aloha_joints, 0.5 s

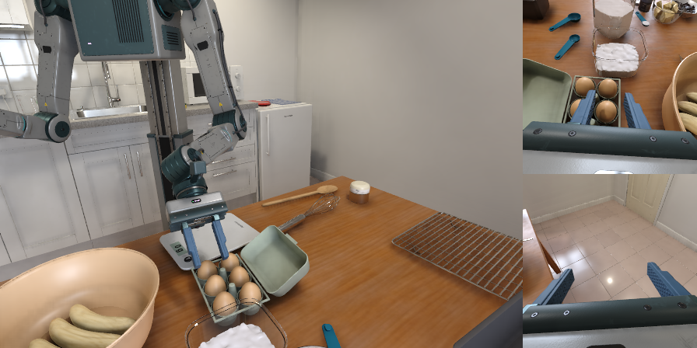R joints 13 7 101 18 -55 164, 698 -245 268, 85 18 -50, 24 -97 6, 110. L joints 3 15 88 -22 -53 50, 603 454 101, 61 48 -63, 62 -78 1, 42. Torso joints 886. Camera 1021 646 432, -91 -20 -35, -20 98 -2
[0.059, 0.261, 1.540, -0.378, -0.930, 0.878, 0.38, 0.230, 0.117, 1.764, 0.320, -0.958, 2.865, 1.00, 0.886]

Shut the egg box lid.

[0.058, 0.270, 1.575, -0.360, -0.963, 0.864, 0.38, 0.230, 0.117, 1.764, 0.320, -0.958, 2.865, 1.00, 0.886]
